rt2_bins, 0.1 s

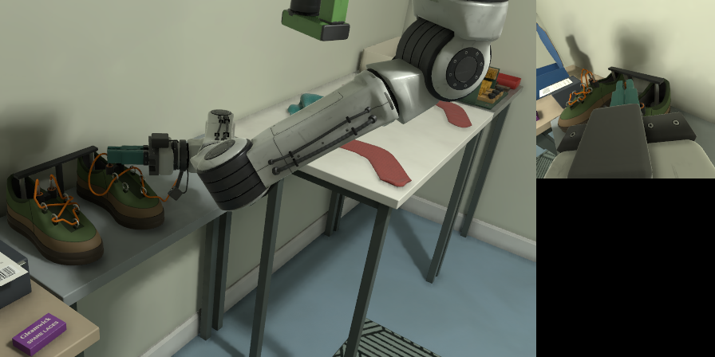R 813 358 131, 38 92 1, 92 -38 0, 5. Camera -203 718 664, 70 -54 -47, -56 -82 10

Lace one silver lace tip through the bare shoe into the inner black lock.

0 128 128 128 128 128 128 255
